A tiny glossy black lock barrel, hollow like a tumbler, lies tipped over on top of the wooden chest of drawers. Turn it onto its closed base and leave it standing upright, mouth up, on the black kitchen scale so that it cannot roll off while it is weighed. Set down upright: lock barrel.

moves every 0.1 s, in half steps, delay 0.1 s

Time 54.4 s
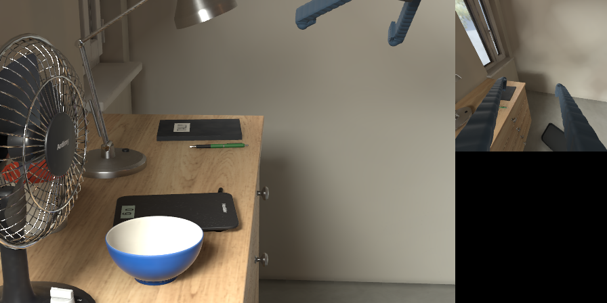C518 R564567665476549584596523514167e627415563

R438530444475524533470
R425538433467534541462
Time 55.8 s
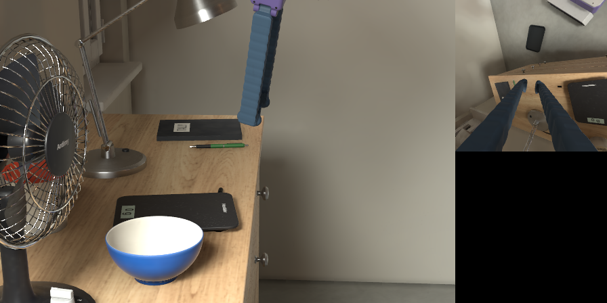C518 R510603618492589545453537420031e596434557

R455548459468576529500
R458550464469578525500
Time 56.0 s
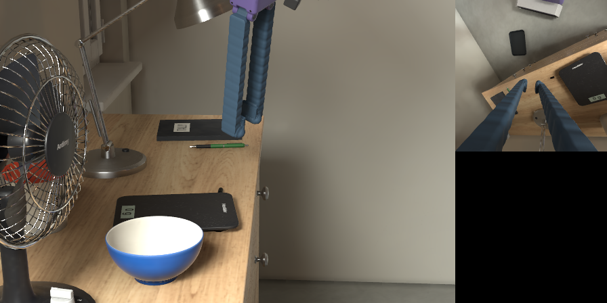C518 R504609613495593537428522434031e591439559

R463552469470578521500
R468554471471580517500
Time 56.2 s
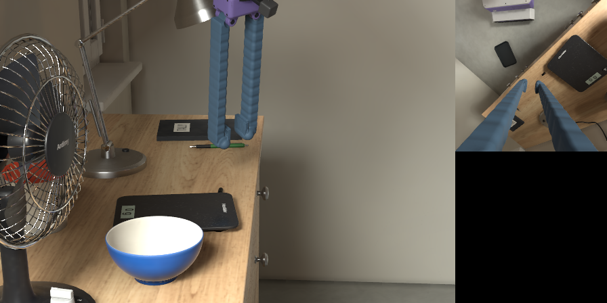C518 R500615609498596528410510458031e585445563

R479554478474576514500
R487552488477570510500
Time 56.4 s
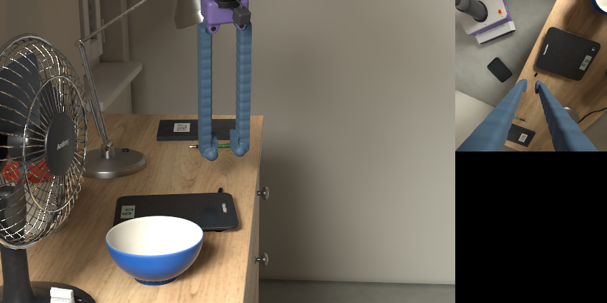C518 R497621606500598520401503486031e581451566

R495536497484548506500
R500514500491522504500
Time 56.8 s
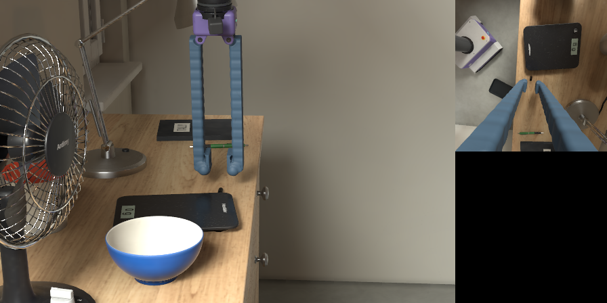C518 R496626605501599512400500509031e578456571

hold
hold
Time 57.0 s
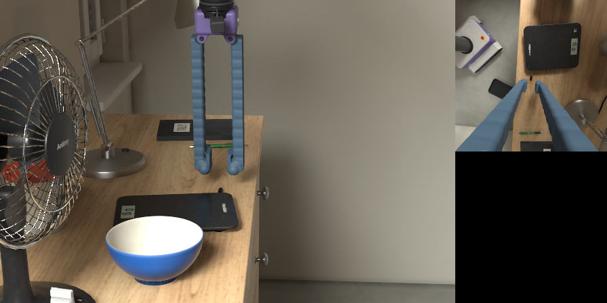C518 R496626606501599512400500509031e579455571

hold
hold
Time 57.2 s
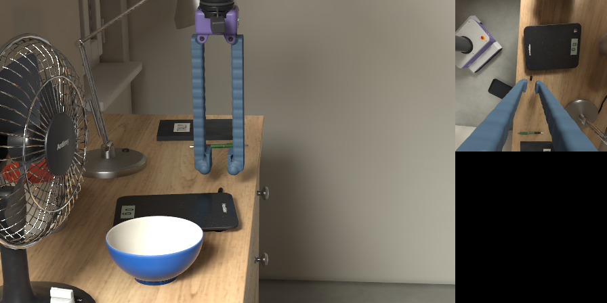C518 R496626606501599512400500509031e579455571

hold
R502496501
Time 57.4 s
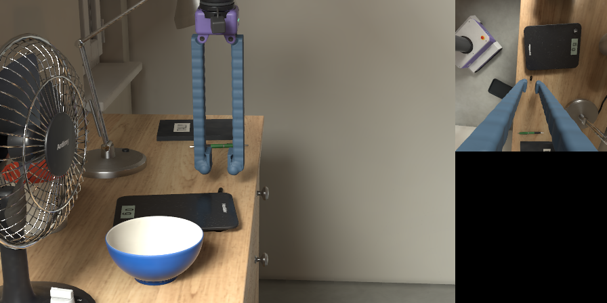C518 R496626606501599512400500508031e579455571

hold
R502496501
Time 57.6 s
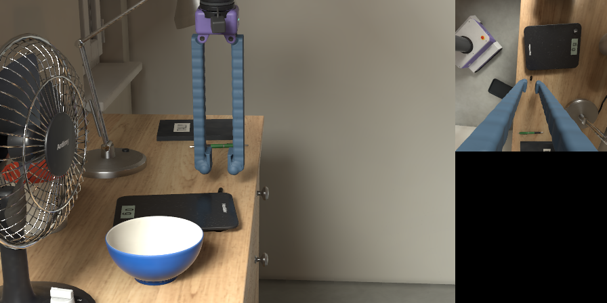C518 R496626606501599512400500508031e579455571

hold
hold
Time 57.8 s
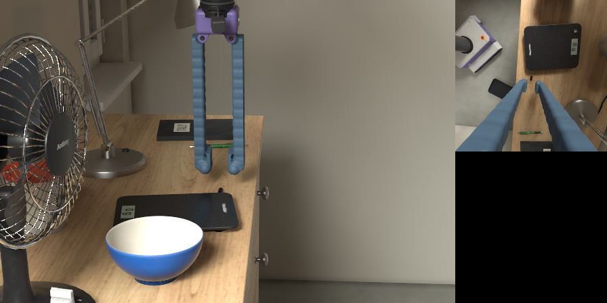C518 R496626606501599512400500508031e579455571

R502508499500498500483
R502522499
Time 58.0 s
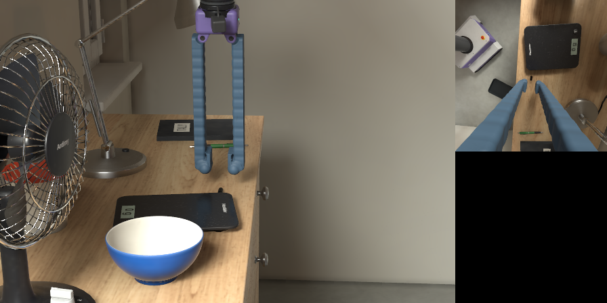C518 R496626605501599512400500508028e579455571

R502530499500498500500
R503532497
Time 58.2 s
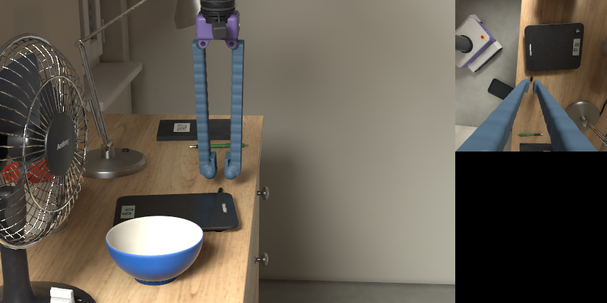C518 R496630605501599512400500507014e577457571

R503528497500498500500
R502522501
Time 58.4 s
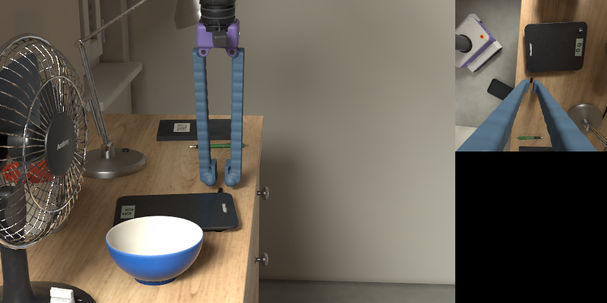C518 R496634605501599512400501506014e576459571

R499516502
R501510502
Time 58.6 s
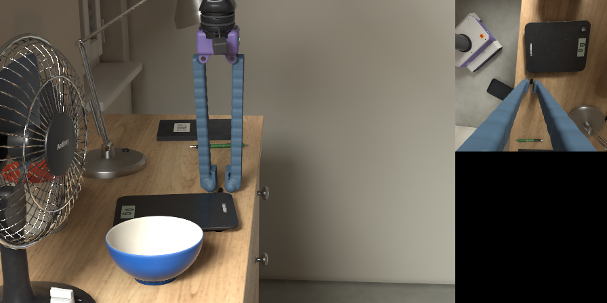C518 R496635605501599512400501506014e575460571

hold
R502506501500500500494
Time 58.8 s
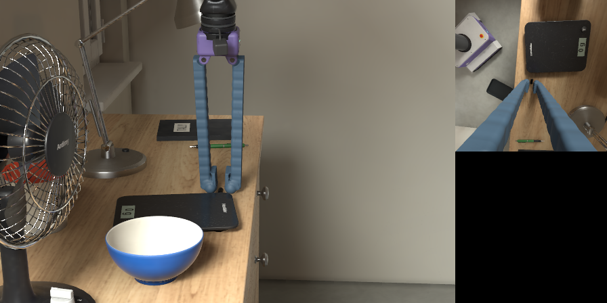C518 R496635605501599512400500506014e575460571

hold
hold
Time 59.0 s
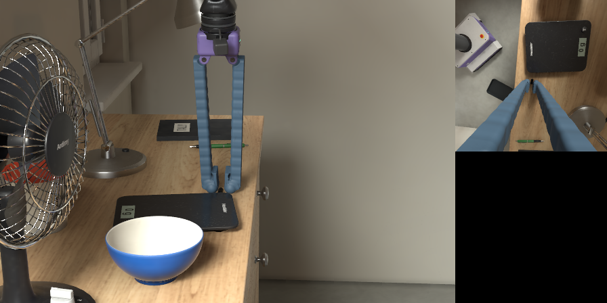C518 R497635605501599511400501506008e575460571

hold
hold
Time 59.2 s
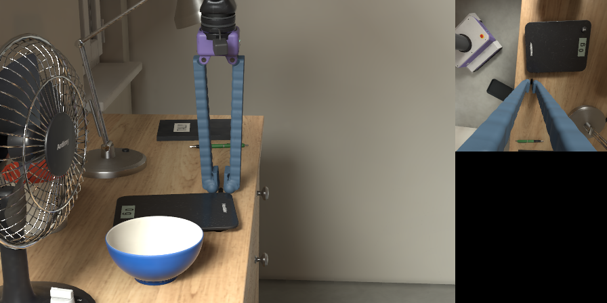C518 R497635605501599511400501506008e575460571

hold
R499504502
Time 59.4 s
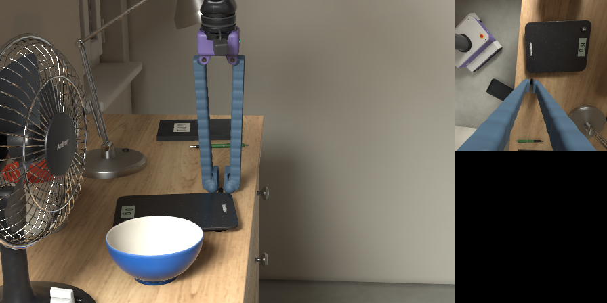C518 R497635605501599511400500506008e575460571

R499502502
hold
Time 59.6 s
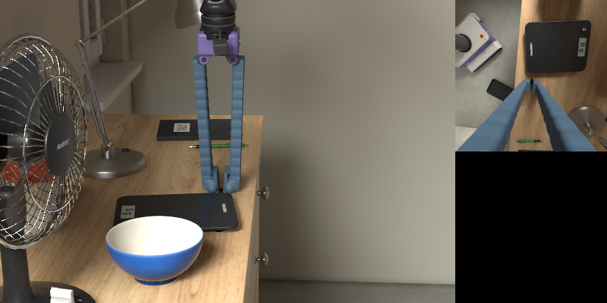C518 R497635605501599511400501506008e575460572

hold
R500502500501500502495
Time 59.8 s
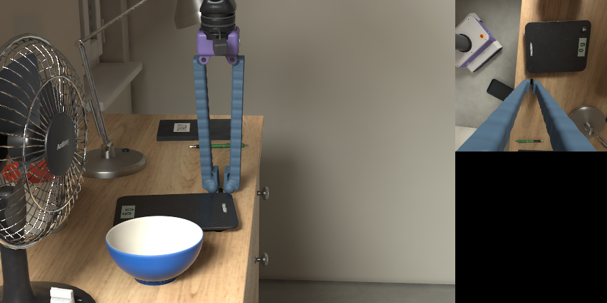C518 R497635605501599511400501506008e575460572

hold
R500496500
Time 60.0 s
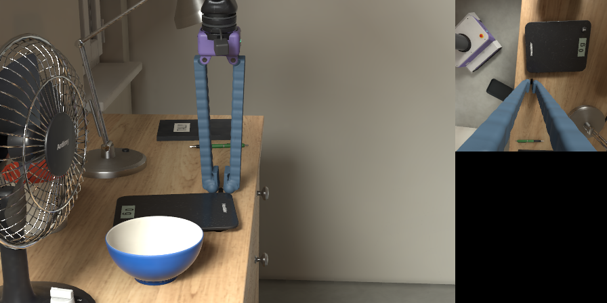C518 R497635605500599512400500506005e576459571

R499494502
R498490506500492500500
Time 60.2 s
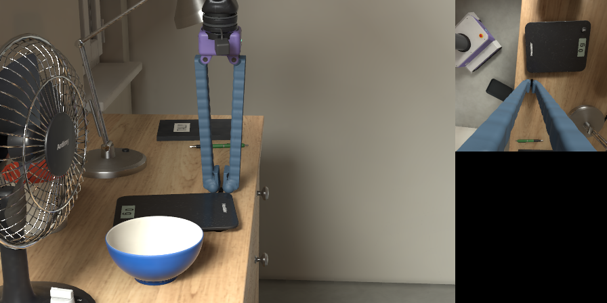C518 R496635605500599512400500506004e576459571

R497488510500482500500
R496492514500474500500
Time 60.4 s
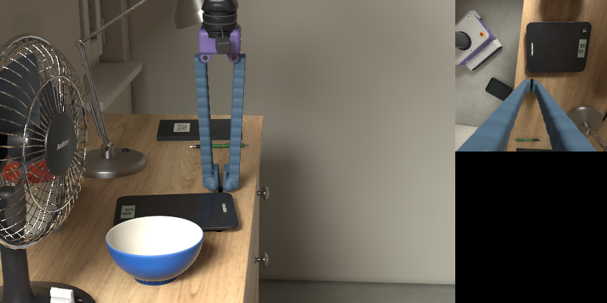C518 R496634606500599512400500500004e576459572

R496496515500470500500
R496500515500472500500
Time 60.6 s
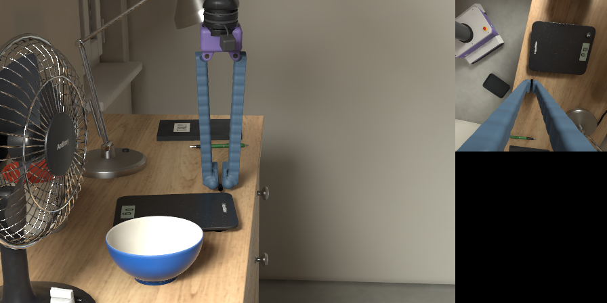C518 R496634607498599512401500488004e577458573

R497502512502476501500
R498502508502484501500
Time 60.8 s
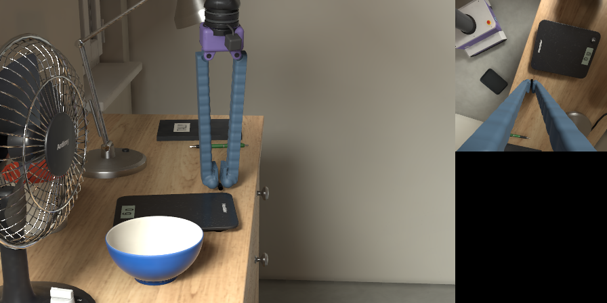C518 R495634609497599512402500479004e577458574

R499502504500492500500
R501504502
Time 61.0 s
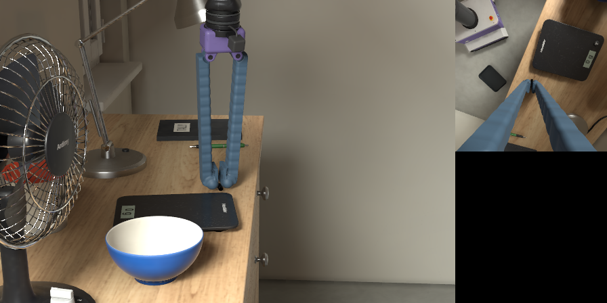C518 R495635609497599512403500475004e577459574

R501504502
hold
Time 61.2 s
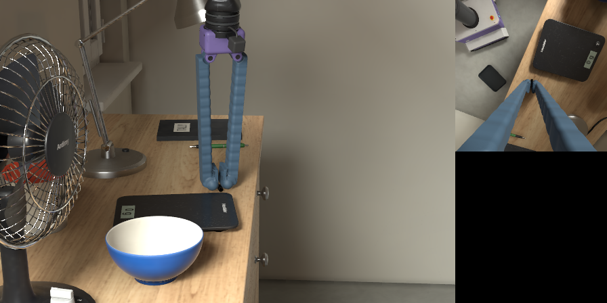C518 R495635609497599511403500475004e577459574

hold
R500502500500500500514
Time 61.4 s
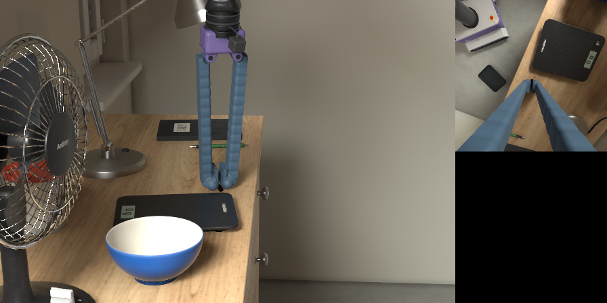C518 R495635609497599511403500475004e577459574

R500502500500500500509
hold
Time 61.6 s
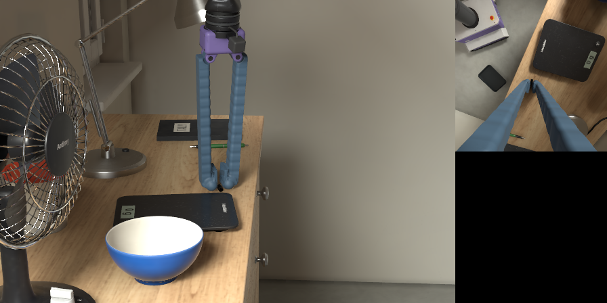C518 R495635609497599511403500475016e577459574

hold
R502496501501500502517
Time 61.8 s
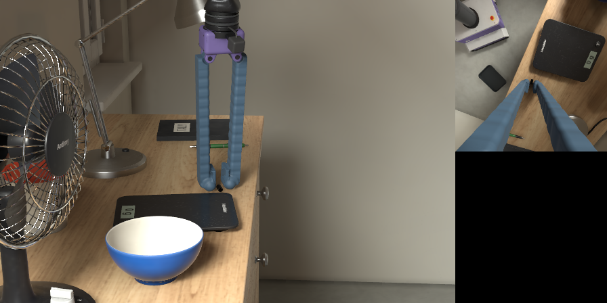C518 R495635609497599511403500475015e577459574

R502490501
R502482501500500500500
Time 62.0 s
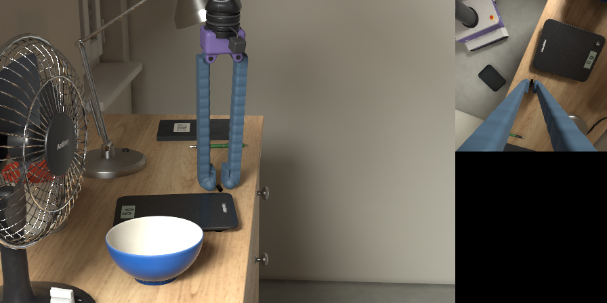C518 R495635609496599512403500475015e577458574

R499476502
R500474500494508507500
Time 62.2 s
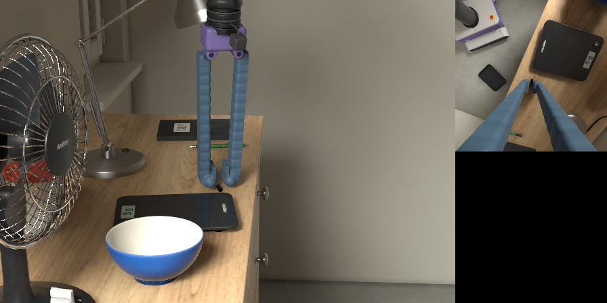C518 R495633609497599512403500475015e578457574

R501474498482520522500
R502476501476526529500
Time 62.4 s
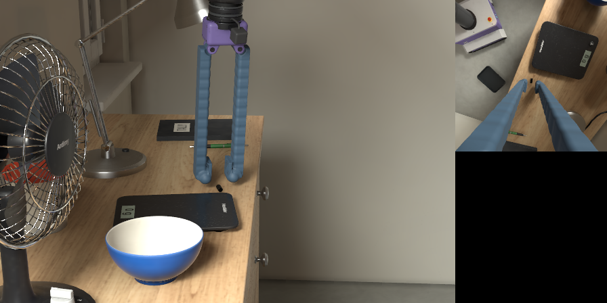C518 R495630609490599507402492482032e582453576

R501480502476524527500
R499486498479522524500
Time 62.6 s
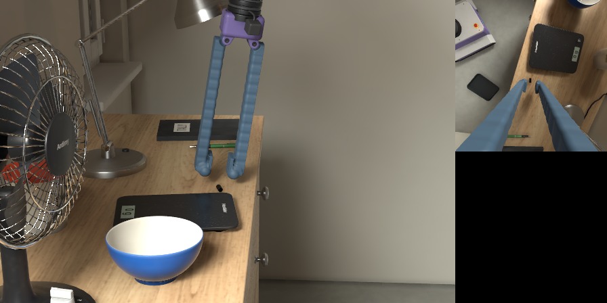C518 R495628609480598500402480493032e588448581

R501488498480520520500
R504490501481518516500
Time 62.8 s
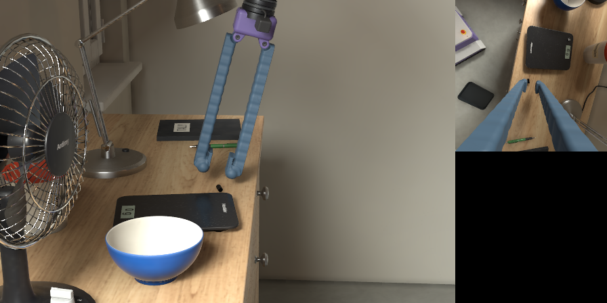C518 R495627608472596496404472502032e591446584

R502492501481516516500
R501492496484516514500
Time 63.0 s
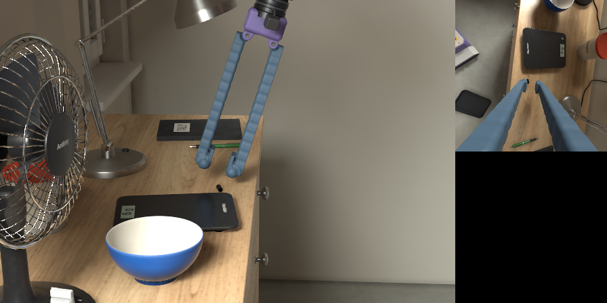C518 R495627608466594491406467510032e594445587

R500492500484516514500
R501494498480518513500
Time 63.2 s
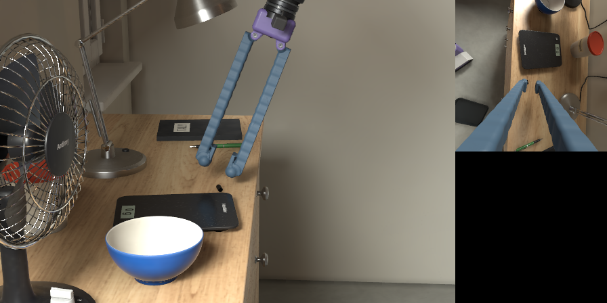C518 R495626608461591489409463518032e596444589

R502494499480518513500
R503492497480518513500
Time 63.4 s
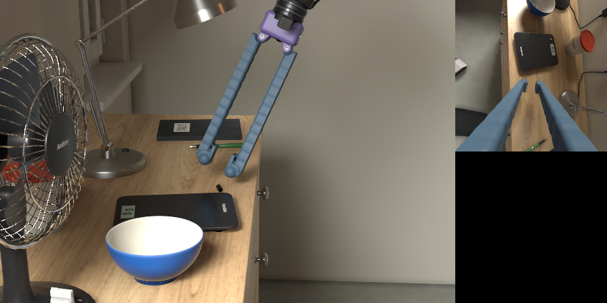C518 R495626608455588485412460527032e598444592

R501492498478520515500
R501496498473524516500
